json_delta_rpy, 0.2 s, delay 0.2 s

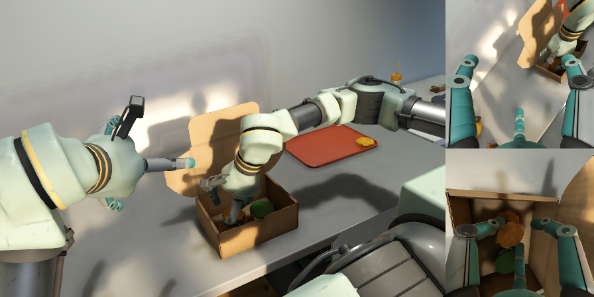R 467 208 63, 35 23 -91, 86 -47 21, 53, tips 0 -37 146, 26 15 145, -32 19 147. L 389 384 294, 74 -45 -50, -53 -85 -2, 142, tips 0 82 147, 71 -41 147, -71 -41 147. Base. Camera -84 423 554, 81 -32 -48, -42 -90 -10

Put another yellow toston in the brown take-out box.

{"right": {"position": {"x": 2.2, "y": 1.5, "z": -3.0}, "grip": 0.36, "thumb": {"thumb_x": 0.0, "thumb_y": -5.6, "thumb_z": 1.3}, "middle": {"middle_x": -5.3, "middle_y": 5.5, "middle_z": 1.8}}, "left": {"position": {"x": -0.1, "y": -0.4, "z": 0.1}}}
